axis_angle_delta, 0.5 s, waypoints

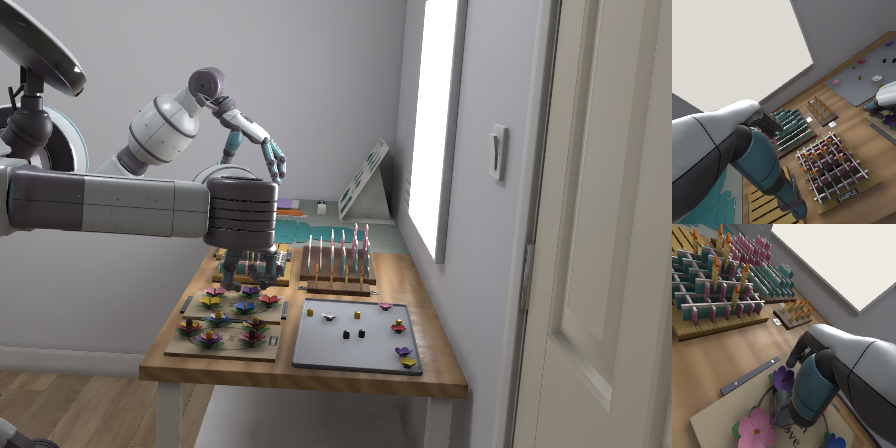R 550 336 24, 0 0 -100, 86 51 0, 27, tips 24 25 133, 25 90 135, 9 54 89. L 501 623 242, 0 0 -100, -100 0 0, 119, tips 21 14 152, 30 -130 154, 6 -130 154. Camera 742 -1548 538, -1 98 -18, 100 2 7

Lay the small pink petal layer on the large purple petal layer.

right position: 0.1 0.0 0.9; gripper: 2.9; thumb: 0.0 -0.1 0.0; index: 0.0 0.2 0.0; middle: 0.0 0.0 0.3
left position: 0.0 0.0 0.0
